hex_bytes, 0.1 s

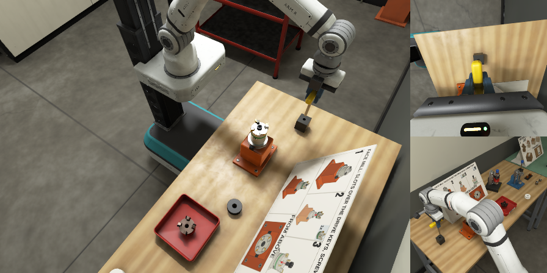R 291 687 570, -1 100 0, 80 1 -60, 17. Base. Camera 864, -7 84 54, 100 8 0

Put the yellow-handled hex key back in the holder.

80F80782F800800800FF2800800800
